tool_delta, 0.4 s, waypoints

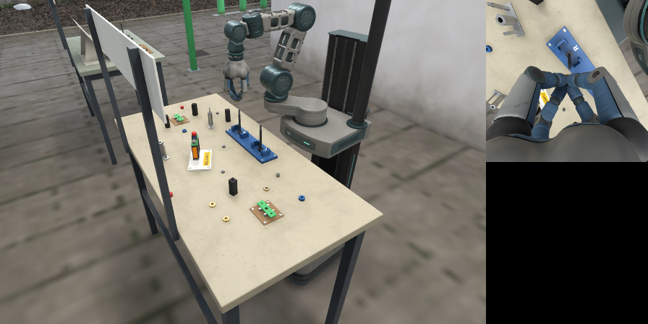R -38 534 1233, -1 100 0, 59 0 -81, 5, tips 0 -13 155, 12 0 155, 0 12 155, -12 0 155. Base. Camera 732, -1 58 81, 100 2 0

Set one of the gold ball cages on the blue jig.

R506503501499501500495t500508496i485500491m500485491r515500491
